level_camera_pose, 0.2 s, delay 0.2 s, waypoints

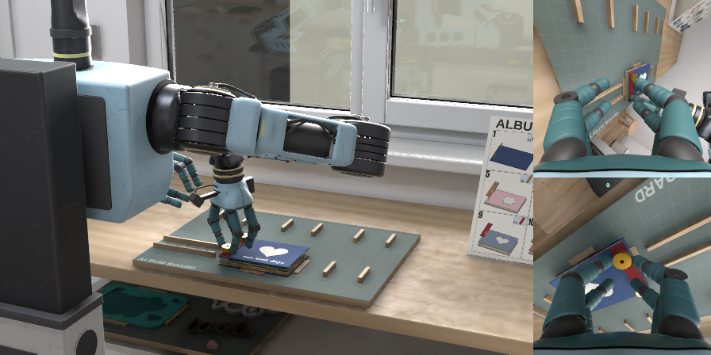R -69 655 1648, 6 100 5, -60 0 80, 23, tips 18 -19 131, 19 20 131, -19 20 131, -19 -20 131. L -176 597 1789, 73 62 -29, 55 -78 -28, 31, tips 19 23 131, 19 -24 131, -19 -24 131, -19 24 131. Base. Camera 1513, 0 30 95, 100 1 0
R483664662506600505440500580023t500500500i500500500m500500500r500500500 L456649697573562471555422472031t500500500i500500500m500500500r500500500 B500500500

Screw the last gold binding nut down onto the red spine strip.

R484664658508600498526500596004t500509497i500489496m500489496r500511496 L456649697572562471556422471031t500501500m500499500
